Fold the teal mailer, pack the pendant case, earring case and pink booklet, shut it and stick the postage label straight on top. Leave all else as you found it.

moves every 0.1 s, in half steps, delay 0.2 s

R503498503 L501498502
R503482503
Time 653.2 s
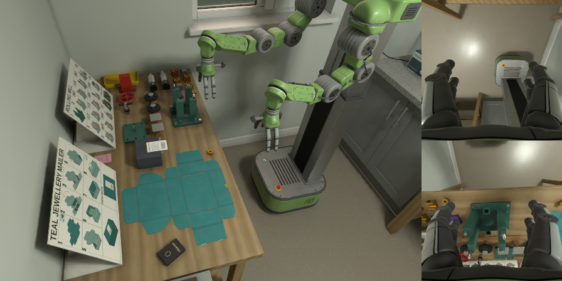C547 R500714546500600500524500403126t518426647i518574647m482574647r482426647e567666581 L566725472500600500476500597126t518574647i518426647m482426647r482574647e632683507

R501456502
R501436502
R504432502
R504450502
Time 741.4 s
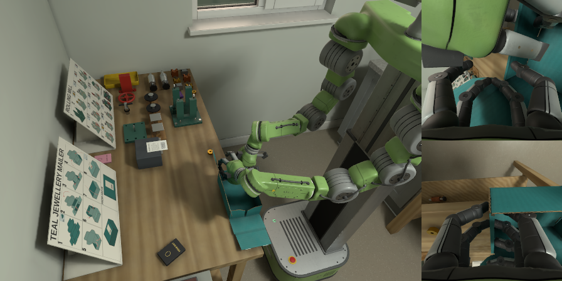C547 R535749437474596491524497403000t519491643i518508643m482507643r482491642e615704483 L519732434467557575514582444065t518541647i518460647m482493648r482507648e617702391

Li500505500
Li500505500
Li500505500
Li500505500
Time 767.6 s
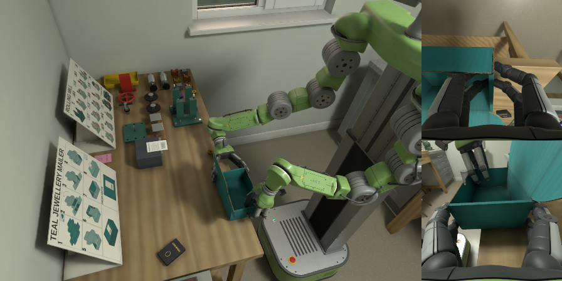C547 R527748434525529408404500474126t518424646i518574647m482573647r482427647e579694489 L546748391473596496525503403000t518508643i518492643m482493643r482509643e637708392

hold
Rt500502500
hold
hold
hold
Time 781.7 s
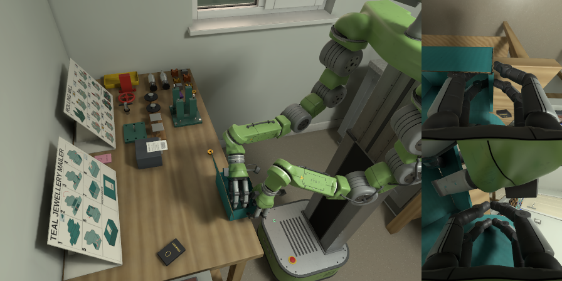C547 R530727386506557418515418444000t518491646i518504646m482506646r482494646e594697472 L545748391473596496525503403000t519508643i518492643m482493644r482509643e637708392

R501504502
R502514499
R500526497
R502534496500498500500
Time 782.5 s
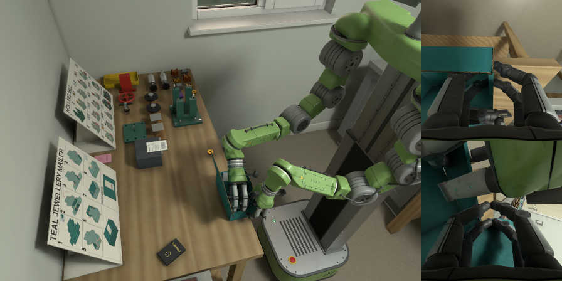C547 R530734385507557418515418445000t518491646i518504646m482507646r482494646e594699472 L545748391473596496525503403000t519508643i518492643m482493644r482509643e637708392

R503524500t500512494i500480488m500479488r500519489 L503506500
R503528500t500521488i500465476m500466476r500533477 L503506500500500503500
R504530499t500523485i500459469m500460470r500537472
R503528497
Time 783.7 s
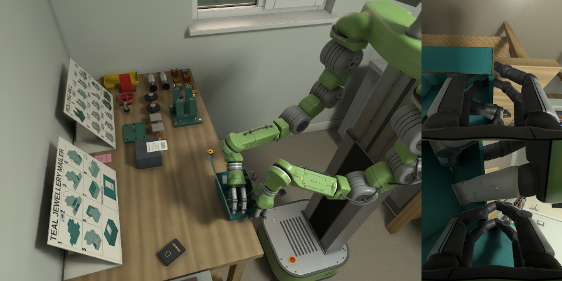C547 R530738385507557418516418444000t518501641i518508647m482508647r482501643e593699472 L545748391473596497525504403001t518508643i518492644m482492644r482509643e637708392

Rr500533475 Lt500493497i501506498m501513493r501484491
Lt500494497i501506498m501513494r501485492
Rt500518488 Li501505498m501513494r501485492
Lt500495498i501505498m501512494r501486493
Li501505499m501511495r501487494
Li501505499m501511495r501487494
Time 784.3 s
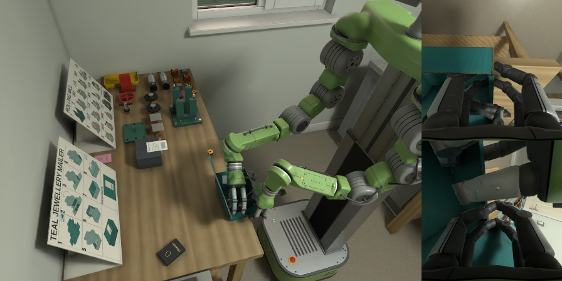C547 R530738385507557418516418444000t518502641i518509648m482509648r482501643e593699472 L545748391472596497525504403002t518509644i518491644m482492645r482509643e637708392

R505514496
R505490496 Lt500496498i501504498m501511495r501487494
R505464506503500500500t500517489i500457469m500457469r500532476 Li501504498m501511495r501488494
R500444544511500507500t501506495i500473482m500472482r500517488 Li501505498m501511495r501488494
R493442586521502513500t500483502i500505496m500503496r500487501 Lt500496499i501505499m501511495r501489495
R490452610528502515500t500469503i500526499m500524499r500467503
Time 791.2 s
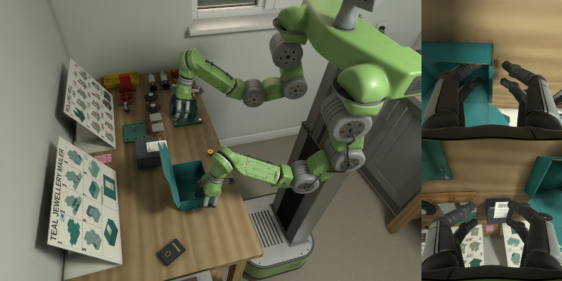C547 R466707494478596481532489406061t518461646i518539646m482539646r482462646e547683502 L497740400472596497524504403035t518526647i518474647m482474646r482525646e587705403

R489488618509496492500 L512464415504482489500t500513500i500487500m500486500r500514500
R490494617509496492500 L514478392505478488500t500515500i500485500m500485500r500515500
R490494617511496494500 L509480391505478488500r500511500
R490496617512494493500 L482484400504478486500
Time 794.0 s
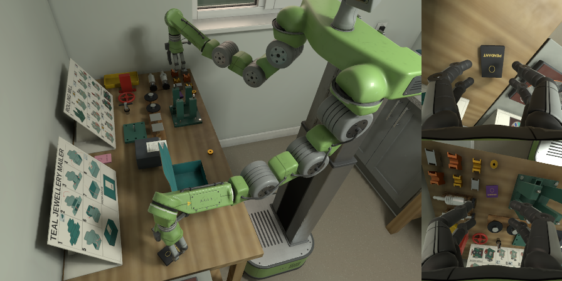C547 R459706582500600500543500410065t518459647i518540646m482540646r482460646e520662538 L470744353500600500568500426071t518543647i518457647m482457646r482543647e542684381

L503526500
hold
L503500500
Lt500497500i500503500m500503500r500497500
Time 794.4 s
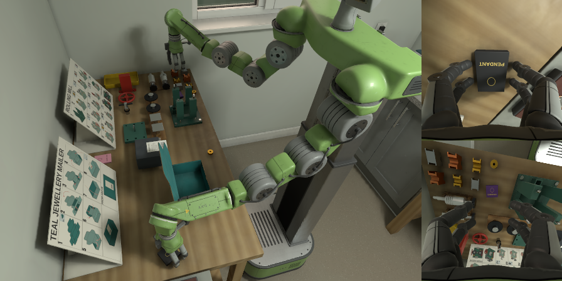C547 R459706581500600500543500410065t518459647i518540646m482540646r482460646e520662538 L470753352501600500567499426071t518543647i518457647m482457646r482543647e541685381

Lt500492500i500508500m500509500r500492500
Lt500488500i500512500m500512500r500488500
Lt500488500i500512500m500512500r500488500
Lt500499500i500502500m500502500r500498500
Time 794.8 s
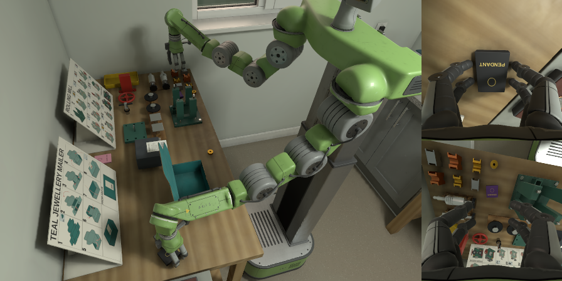C547 R459706582500600500543500410065t518459647i518540646m482540646r482460646e520662538 L470753352501600500567500426061t518538647i518461647m482462646r482539647e542685381

Lt500495498i500508498m500508498r500492498
Lt500490497i500517496m500516496r500484496
Lt500486497i500521495m500521495r500479495
hold
L504492499i500519495
L504484499
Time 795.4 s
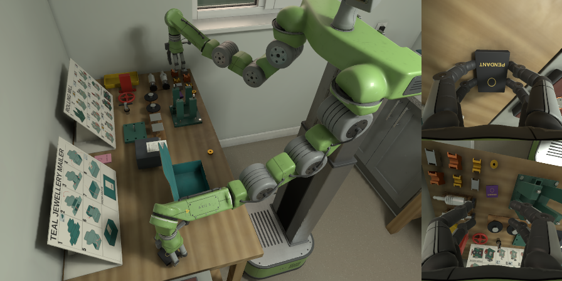C547 R459706582500600500543500410065t518459647i518540646m482540646r482460646e520662538 L470753352501600500567500426050t518533646i518467646m482467646r482533646e542685381

L502468499
L502452499
L502444499
L504448499
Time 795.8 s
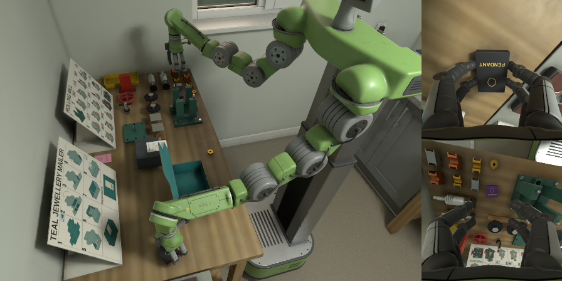C547 R459706582500600500543500410065t518459647i518540646m482540646r482460646e520662538 L470749352500600500567500426050t518533646i518467646m482467646r482533646e542685381

L504466499
hold
hold
L502498499
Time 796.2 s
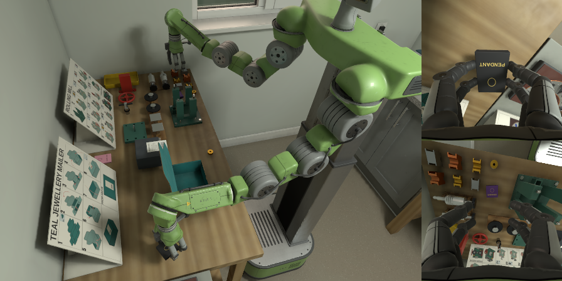C547 R459706582500600500543500410065t518459647i518540646m482540646r482460646e520662538 L470740353500600500567500426050t518533646i518467646m482467646r482533646e542682381

R502498499500504500500 L508496504500502500500
R502498499499528498500 L539482525500508500500
R504498499499552498500 L575468550500514500500e565542535
R507498499500566497500 L595460562500518500500
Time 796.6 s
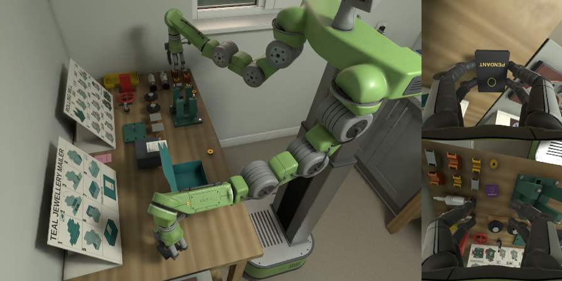C547 R459706582500600500540500408065t518459647i518540646m482540646r482460646e520662538 L471740353501600500567499425050t518533646i518467646m482467646r482533646e542682381

R506500501500568497500 L598458565502520499500
R504500499499568498500 L593460566502520499500
R500500497499568498500 L581464573502520499500
R500504497500568497500e494496502 L544480588502520496500
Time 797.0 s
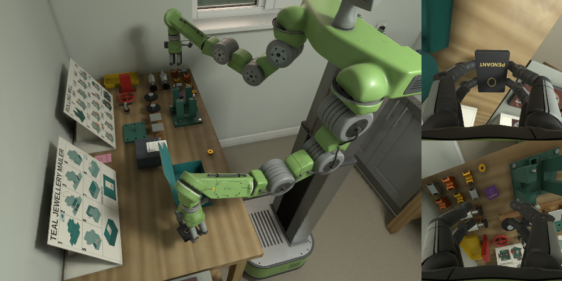C547 R459706582502600499488499401065t518459647i518540646m482540646r482460646e520657538 L492730368499600499555500416050t518533646i518467646m482467646r482533646e563690392

R500510497500568497500 L506494604502520496500
R499520498499568498500e497508503 L478504612502520496500
R498530501499568498500 L469508614503520497500
R500536500500568497500 L467508613503520500500
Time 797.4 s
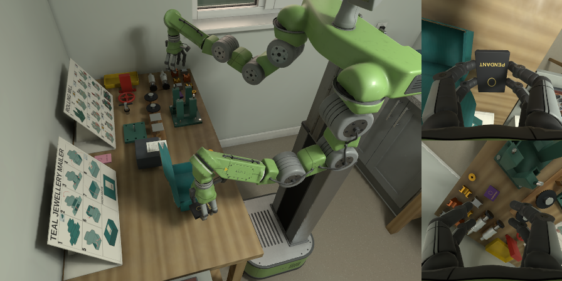C547 R459708582503600497447499415065t518459647i518540646m482540646r482460646e519656538 L496728386499600499544499410050t518533646i518467646m482467646r482533646e569689398

R503538500500566497500 L468506615503520500500
R504548499500548500500 L469506614503520500500
R503558500500528500500e500546503 L470510605501518502500e472472536
R503568497500512500500e498550501 L482538567e488486523
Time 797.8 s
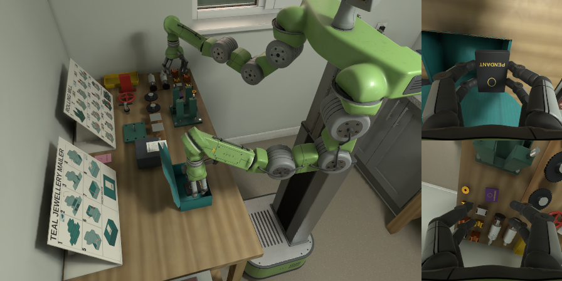C547 R458716582503600495414500450065t518459647i518540646m482540646r482460646e519657539 L489730410501600500530499405050t518533646i518467646m482467646r482533646e564689405

R503570497e500524500 L495568525501504502500e501520507
R505574496 L503586500
R503566497501500502500 L502582496
R503542497 L502564496
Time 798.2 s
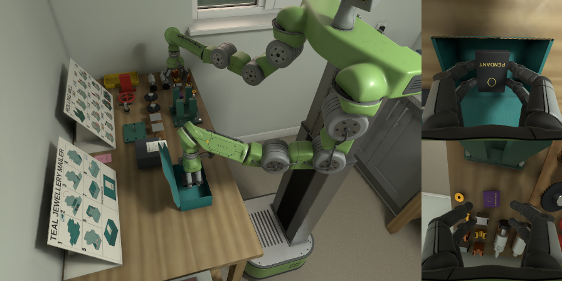C547 R458734582503600495410501457065t518459647i518540646m482540646r482460646e519666539 L486742422501600499524499403050t518533646i518467646m482467646r482533646e561690410

L503542497t500490498i500514497m500514497r500485497
L503520497t500497499i500505499m500505499r500495499
Lt500501500i500499500m500499500r500501500
Lt500501500i500499500m500499500r500501500
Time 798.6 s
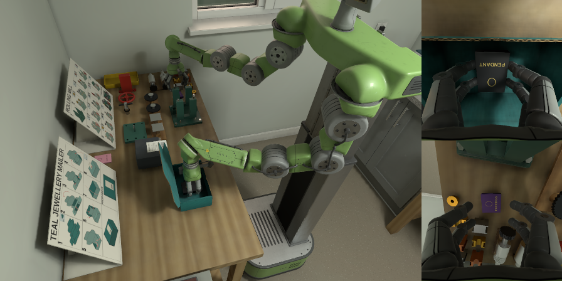C547 R458739582503600495410500457065t518459647i518540646m482540646r482460646e519668539 L485752421501600500524500403051t518533646i518467646m482467646r482534646e562694409

Lt500502500i500499500m500499500r500501500
Lt500502500i500498500m500498500r500502500
Lt500506500i500494500m500494500r500505500
L503498500t500507500i500492500m500491500r500508500
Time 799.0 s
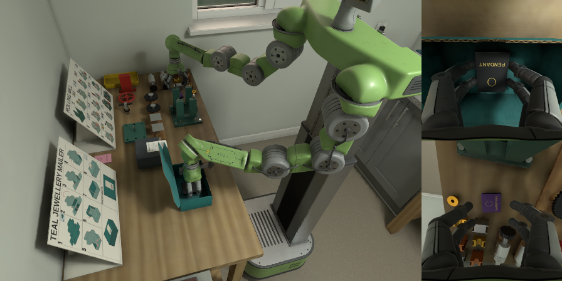C547 R458739582503600495410500457065t518459647i518540646m482540646r482460646e519668539 L485752421500600500524500403055t518536646i518465646m482465646r482536646e562694409

Lm500493500
Lr500504500
hold
hold
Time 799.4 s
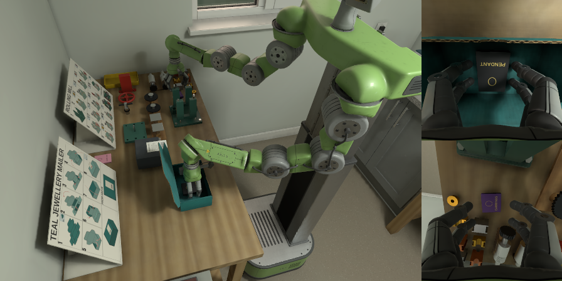C547 R458739582503600495410500457065t518459647i518540646m482540646r482460646e519668539 L485752421500600500524500403069t518543646i518457646m482457646r482543646e562694409

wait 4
R506494498 L503498497
L505498496
hold
hold
hold
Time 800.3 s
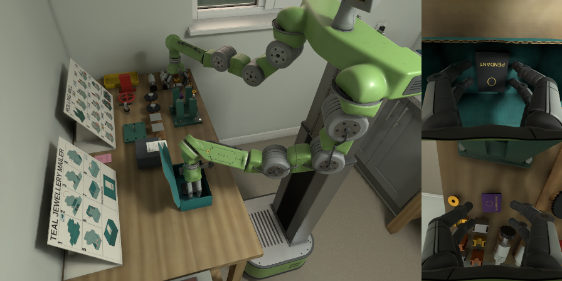C547 R459739582503600495410500457065t518459647i518540646m482540646r482460646e519668539 L486752421500600500524500403070t518543646i518457646m482457646r482543646e562694409

R503536500 L502460499
R503570503 L502420499
R503572503 L500400500
R501550502t500503500i500497500m500497500r500503500 L505406493500500500500t500497500i500503500m500503500r500497500
R503526500t500509500i500492500m500492500r500508500 L518428456501500504500t500491500i500509500m500509500r500491500
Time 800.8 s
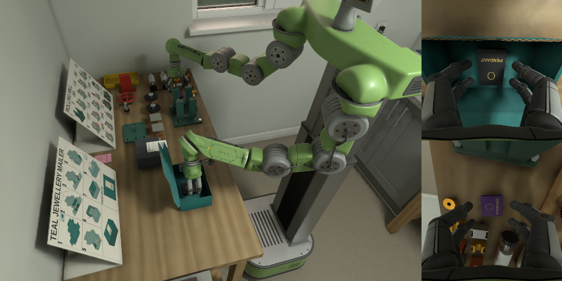C547 R459746582503600495410500457065t518459647i518540646m482540646r482460646e518671540 L486744421500600500524500403070t518543646i518457646m482457646r482543646e562691409

Rt500512500i500488500m500488500r500512500 L534450415502500512500t500488500i500512500m500512500r500488500
Rt500512500i500488500m500488500r500512500 L541462393503500513500t500488500i500512500m500512500r500488500
R506498495t500505500i500490500m500488500r500510500 L542462390504500515500t500498500i500504500m500504500r500496500
Rt500503499i500495499m500497499r500503499 L540464392501500514500t500493499i500510498m500510498r500490498
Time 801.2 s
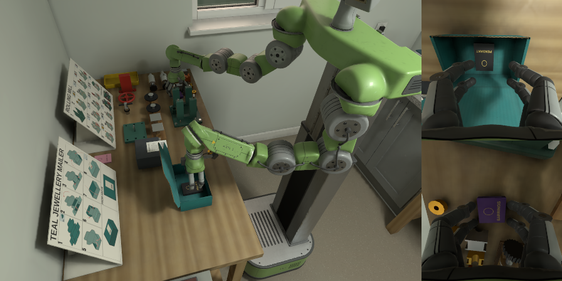C547 R458753583503600495410500457051t518467647i518534647m482535646r482466646e518672541 L488729413495600501524502403056t518535646i518464646m482464646r482536646e566686406

Rt500509497i500487496m500490497r500511497 L541466393501500514500t500498500i500503500m500503500r500497500
Rt500515496i500480494m500483495r500519495 L540466394501500514500t500495499i500506499m500505499r500494499
Rt500515496i500479494m500481495r500520495 L540464392501500514500t500500501i500499501m500499501r500501501
R502492499 L540464392501500514500m500499501
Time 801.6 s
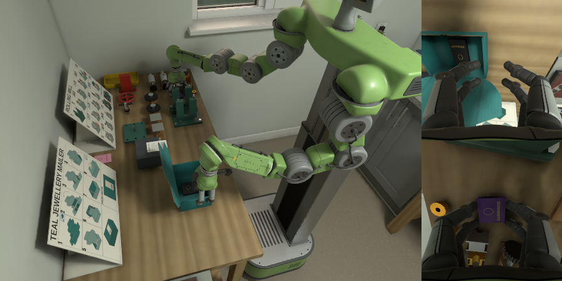C547 R459753583503600495410500457045t518470647i518531646m482531646r482470646e518673541 L497720388482598504523508403038t518527646i518473646m482473646r482527646e579688399

R503480497r500519495 L540464392501500514500
R502448499 L540466392501500514500
R503416497 L538466398500500513500e499506470
R503398497 L526478437499500508500
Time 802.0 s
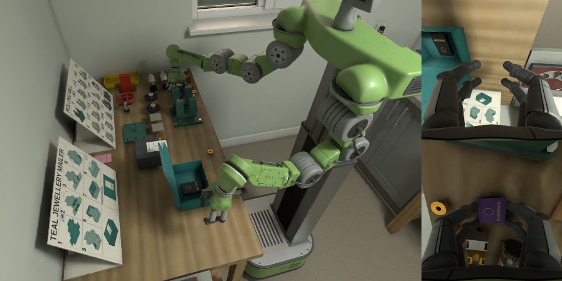C547 R459751583503600495410500457044t518470647i518531646m482531646r482470646e518671540 L505713365472596506522512403039t518527647i518473646m482472646r482527646e583687394

R503404497500500500500 L511492475
R502438499
R503476500
hold
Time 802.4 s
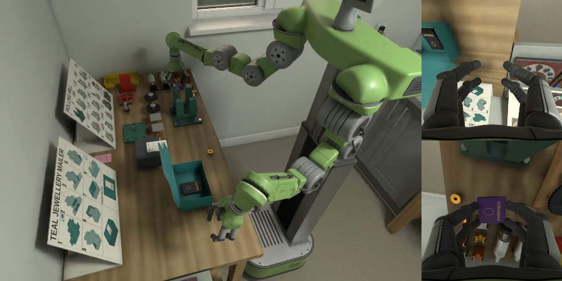C547 R459732582502600496410500457044t518470647i518531646m482531646r482470646e520665539 L509709354467594506521514403039t518527647i518473646m482472647r482527646e583688391

hold
R502446499
R500394497
R500374484500496503500
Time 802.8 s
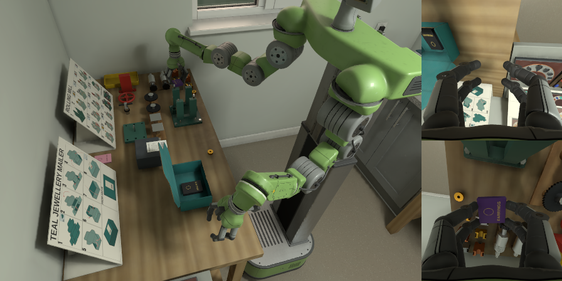C547 R459731583502600495410500457044t518470647i518531646m482531646r482470646e519664539 L508709355467594505521513403039t518527647i518473646m482472647r482527646e583688391

R503390463498490504500
R506426425498478507500
R507460393497468513500
R512486373497460513500
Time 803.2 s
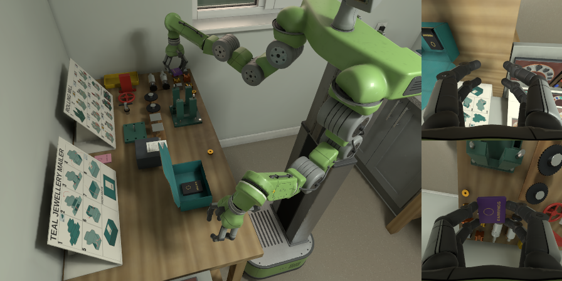C547 R458709579500600495411498454044t518470647i518531646m482531646r482470646e521654537 L508709355467594505521513403039t518527647i518473646m482472647r482527646e583688391

R515492371499458511500
R518498371502456512500
R518500371502456512500
R518500371500456510500
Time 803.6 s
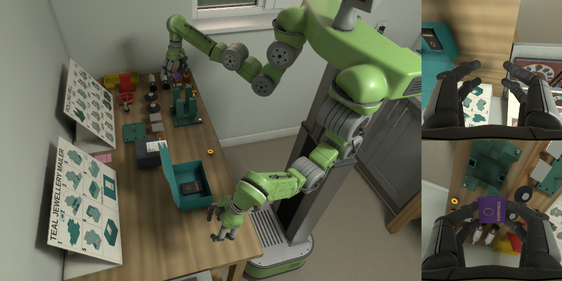C547 R460704556492600495426491433044t518470647i518531646m482531646r482470646e531658523 L508709354467594505521513403039t518527647i518473646m482472647r482527646e583688391

R516502372502456509500
R518508374502456509500
R520514374502458506500
R526524377503460500500
